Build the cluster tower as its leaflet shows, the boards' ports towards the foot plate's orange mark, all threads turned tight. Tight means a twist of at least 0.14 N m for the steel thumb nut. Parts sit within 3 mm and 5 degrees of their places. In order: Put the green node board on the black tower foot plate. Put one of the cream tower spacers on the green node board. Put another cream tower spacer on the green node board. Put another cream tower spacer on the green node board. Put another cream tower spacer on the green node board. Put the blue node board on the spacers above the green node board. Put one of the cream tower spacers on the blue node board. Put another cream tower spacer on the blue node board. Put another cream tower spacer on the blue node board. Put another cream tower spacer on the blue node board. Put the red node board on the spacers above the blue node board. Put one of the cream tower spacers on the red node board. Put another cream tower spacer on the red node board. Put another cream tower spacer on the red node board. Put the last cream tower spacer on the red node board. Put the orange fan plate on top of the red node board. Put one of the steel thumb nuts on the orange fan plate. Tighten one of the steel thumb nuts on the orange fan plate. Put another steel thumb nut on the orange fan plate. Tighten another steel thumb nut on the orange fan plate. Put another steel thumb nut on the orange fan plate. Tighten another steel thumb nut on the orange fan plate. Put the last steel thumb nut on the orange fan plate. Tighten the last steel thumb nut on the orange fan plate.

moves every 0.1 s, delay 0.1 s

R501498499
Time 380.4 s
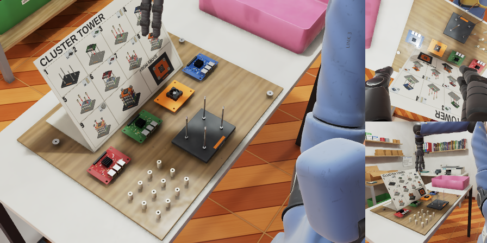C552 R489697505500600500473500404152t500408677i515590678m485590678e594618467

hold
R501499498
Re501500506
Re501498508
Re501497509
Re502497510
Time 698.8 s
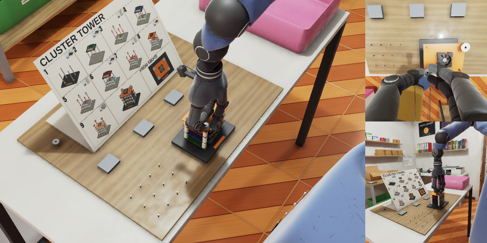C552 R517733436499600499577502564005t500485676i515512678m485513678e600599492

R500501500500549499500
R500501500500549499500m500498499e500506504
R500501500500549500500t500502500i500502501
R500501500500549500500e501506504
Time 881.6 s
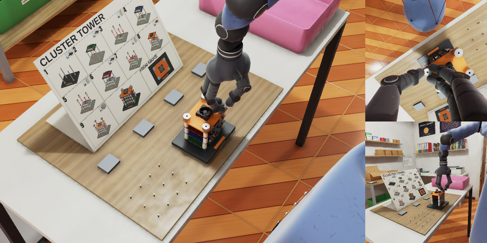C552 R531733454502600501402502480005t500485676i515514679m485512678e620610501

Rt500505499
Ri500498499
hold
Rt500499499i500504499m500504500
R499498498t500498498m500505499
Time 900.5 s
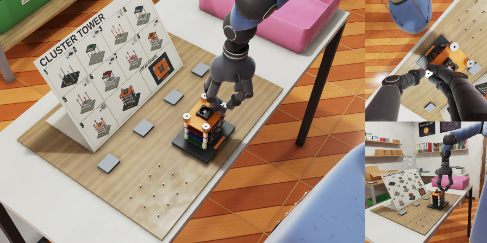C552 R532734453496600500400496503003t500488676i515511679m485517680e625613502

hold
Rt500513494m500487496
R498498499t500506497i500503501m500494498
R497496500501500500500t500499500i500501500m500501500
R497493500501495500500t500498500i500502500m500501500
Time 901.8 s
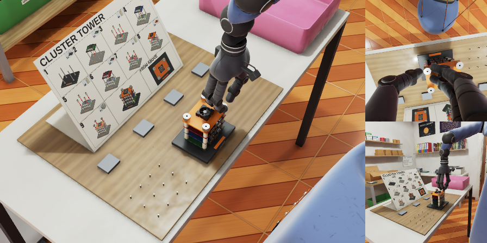C552 R531732454497600497435496424015t500481676i515518678m485519679e626610501

R499501499500480500500
R500503499500490500500
R500505499
R499505499
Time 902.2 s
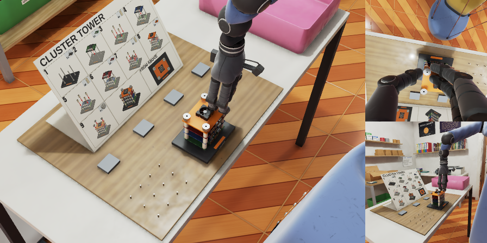C552 R531733454498600496451496413015t500481676i515518678m485519678e625611501

R499503498
R500501498
hold
hold
hold
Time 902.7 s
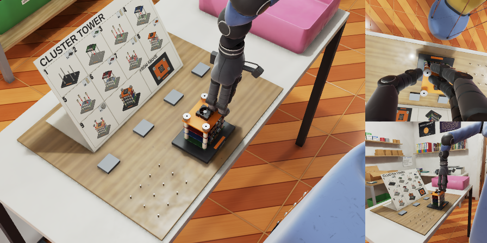C552 R531734454498600496450496413014t500481676i515518678m485516677e625612501

Rt500507500i500494500m500495501
hold
Rt500507501i500493500m500495501
Rt500509499i500493499m500494500
Rt500510498i500492498m500493499
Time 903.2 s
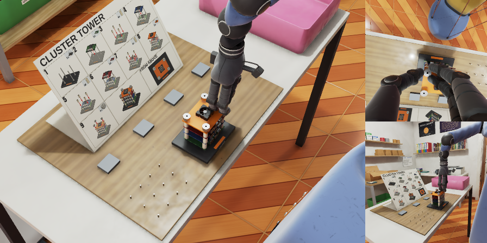C552 R531734454498600497450496413007t500484678i515514679m485514680e625612501

Rt500513496i500490497m500491498
Rt500515494i500489496m500489495
Rt500517492i500488495
Rm500490496
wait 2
R500500497500510500500
R500500497500520500500e504502502
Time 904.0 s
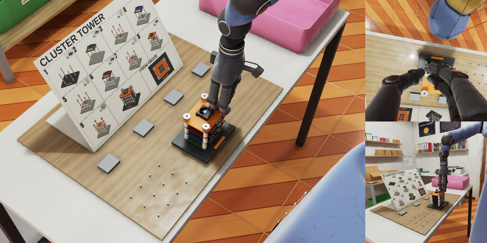C552 R531734455498600497449496414005t500485678i515513679m485513679e625612502

R501500497500524500500
R501499497500522500500m500497498
R500499497500514500500t500514494i500494498m500495497
Rt500511495i500495498
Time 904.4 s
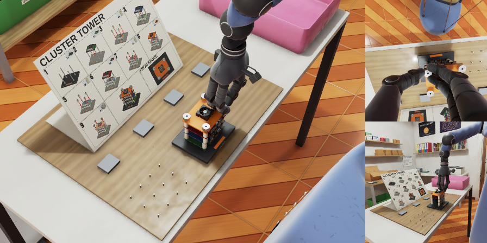C552 R532734454497600498424496435004t500487677i515510678m485516680e626612502

Rt500509496i500496498m500492497
Rt500507497
R499499498500502500500t500506497m499492497
R499499498500511500500
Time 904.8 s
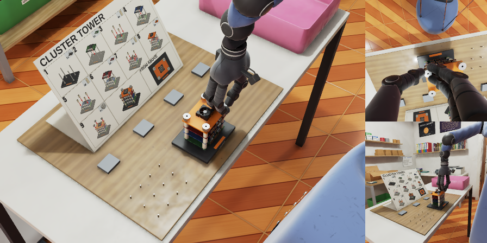C552 R532734454497600498423496437005t500486677i515510678m485515679e626612502

R500499498500521500500e502501500
R500499498500525500500
R500499498500524500500
R499499499500516500500
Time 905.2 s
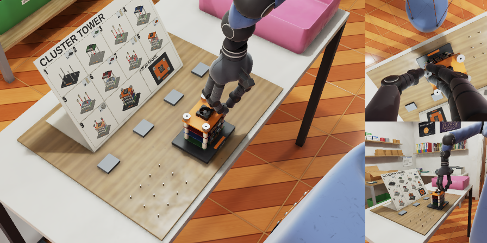C552 R532734453496600499406496467005t500485677i515508677m485517680e626612502

hold
hold
hold
R499499499500511500500
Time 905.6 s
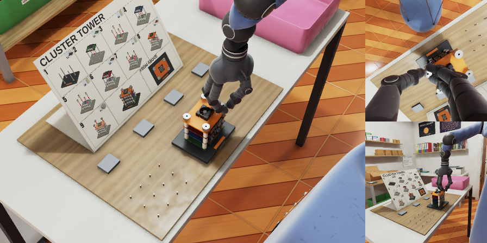C552 R532734453496600499405496470005t500485677i515508677m485517680e626613502

R499499499500522500500e501500500
R499499499500526500500
R499499499500524500500t500506498
R500499499500515500500t500505498i500501500m500492497
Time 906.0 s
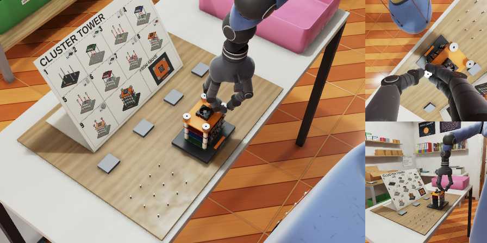C552 R532735453496600500400496502003t500486677i515506676m485517679e625613502

R500499499500506500500t500504498i500502501m500494498
R499499500i500503501
Rt500503498
Rt500502499m500495498
R499497500t500501500i500501501m500498500
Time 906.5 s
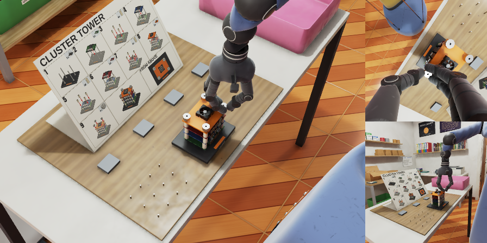C552 R532735453496600500400496507003t500485676i515505676m485517679e625613502

R500495500t500499500i500501500m500501500
R500489500t500498500i500503500m500502500
R499483500t500497500i500504500m500503499
R499476499t500494500i500510501m500505500e509486492
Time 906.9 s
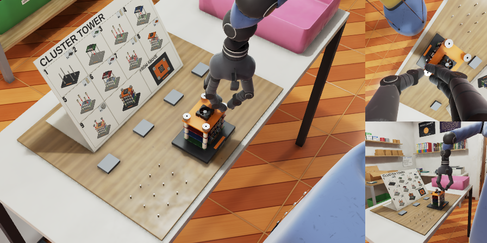C552 R532731453495600500400495507008t500483677i515508676m485519679e627611501

R500470498t500487500i500518501m500512499
R500464498t500480500i500525501m500518499
R500463499t500475500i500528501m500523499
R500465499t500477500i500527501m500522500e513484488
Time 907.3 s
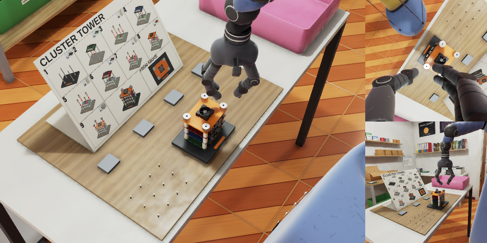C552 R532717453495600500400495508049t500463677i515532678m485537678e632603497

R500470498m500514500
R499478498
R499486499
hold
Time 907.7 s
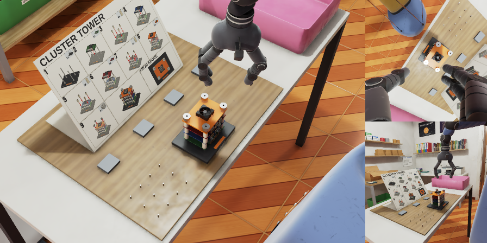C552 R532707453495600500400495508079t500449677i515550678m485550678e635598493

hold
R500499498
hold
hold
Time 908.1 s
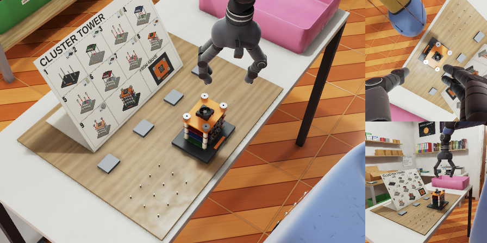C552 R532707453496600500400496508079t500448677i515550678m485550678e635598493

hold
hold
hold
hold
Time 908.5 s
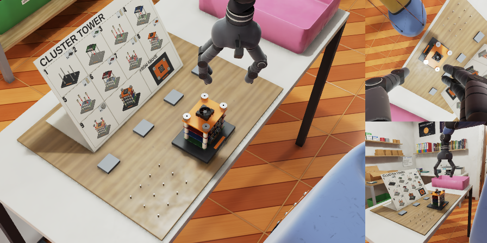C552 R532707453496600500400496508079t500448677i515550678m485550678e635598493

done
